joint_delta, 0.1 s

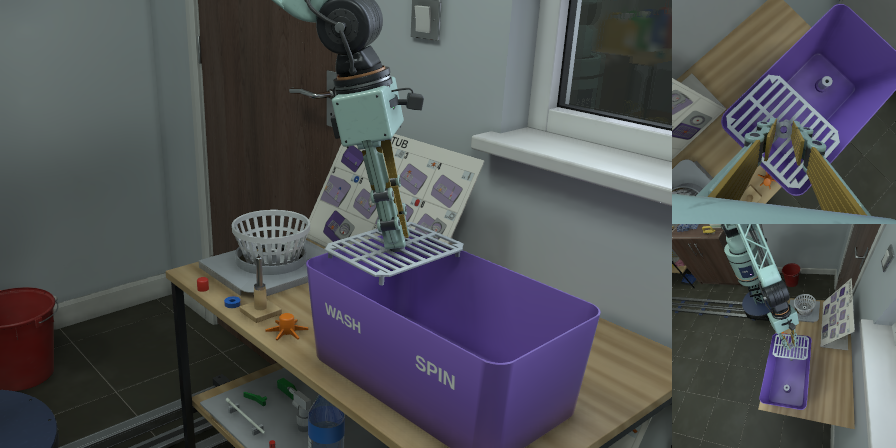R joints -14 54 70 1 43 -4, 1044 261 234, 23 7 -97, 30 -95 0, 30. Torso joints 140. Base. Camera 1551 -757 691, -48 79 -37, 85 52 1

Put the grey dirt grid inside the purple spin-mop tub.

R506530506501453492470
